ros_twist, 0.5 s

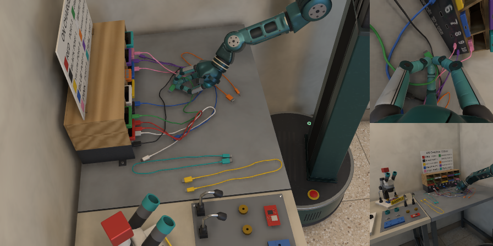R 467 110 34, 88 2 -47, 25 -86 44, 3, tips 0 -9 153, 9 5 154, -8 5 153. Base. Camera 245 1081 1058, 13 -61 -78, -99 -14 -6

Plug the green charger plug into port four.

twist: {linear: {x: 0.000, y: 0.000, z: 0.000}, angular: {x: 0.00, y: 0.00, z: 0.00}}
gripper: {position: 0.005}
thumb: {thumb_x: 0.000, thumb_y: 0.000, thumb_z: 0.000}
index: {index_x: 0.015, index_y: 0.008, index_z: 0.000}
middle: {middle_x: 0.000, middle_y: 0.000, middle_z: 0.000}
cmd_vel: {linear: {x: 0.000, y: 0.000}, angular: {z: 0.000}}
